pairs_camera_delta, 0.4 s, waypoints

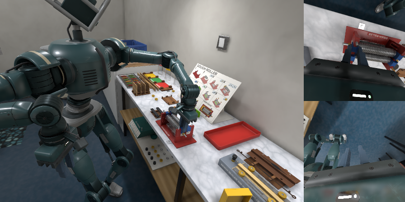R -255 204 488, -4 87 48, -16 47 -87, 25. L 156 136 820, -7 85 52, -42 -50 76, 18. Base. Camera 597, 4 -88 -48

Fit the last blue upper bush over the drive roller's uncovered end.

R: position x=+1 y=+0 z=+0 rotation rx=-0.1 ry=+0.1 rz=-0.1 | L: position x=+0 y=+1 z=+0 rotation rx=-0.4 ry=+0.2 rz=+0.2 grip=+15 | base forward=+0 left=+0 turn_left=+0.0
